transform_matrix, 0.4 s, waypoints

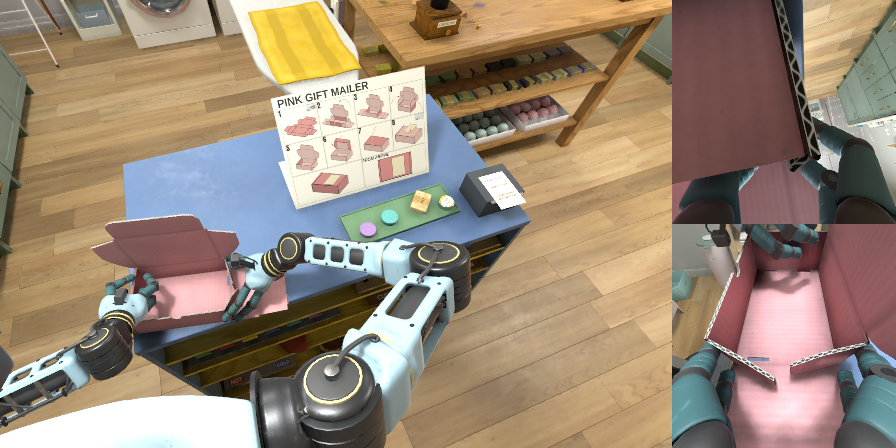R 425 -85 827, 7 76 -65, 100 -9 0, 112, tips 18 -72 128, 19 77 125, -19 69 130, -19 -65 132. L 474 116 863, 84 2 -54, 11 97 21, 20, tips 18 26 131, 19 -11 132, -19 -24 131, -19 8 130. Base. Camera 26 -212 1627, 53 -17 -83, -27 -96 2
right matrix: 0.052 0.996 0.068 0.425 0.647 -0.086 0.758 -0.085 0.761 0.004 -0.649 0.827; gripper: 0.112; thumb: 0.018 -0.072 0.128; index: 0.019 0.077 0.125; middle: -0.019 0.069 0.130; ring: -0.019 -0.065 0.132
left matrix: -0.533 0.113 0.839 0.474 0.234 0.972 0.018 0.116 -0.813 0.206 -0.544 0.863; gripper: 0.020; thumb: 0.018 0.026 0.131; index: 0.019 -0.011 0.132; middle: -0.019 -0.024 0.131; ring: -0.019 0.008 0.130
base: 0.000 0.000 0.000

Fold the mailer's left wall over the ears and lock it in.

right matrix: 0.045 0.997 0.056 0.423 0.654 -0.072 0.753 -0.087 0.756 0.003 -0.655 0.823; thumb: 0.018 -0.078 0.125; index: 0.019 0.087 0.118; middle: -0.019 0.068 0.130; ring: -0.019 -0.065 0.133
left matrix: -0.531 0.111 0.840 0.475 0.235 0.972 0.021 0.117 -0.814 0.209 -0.542 0.864; gripper: 0.006; index: 0.019 -0.005 0.130; middle: -0.019 -0.024 0.132; ring: -0.019 -0.003 0.126
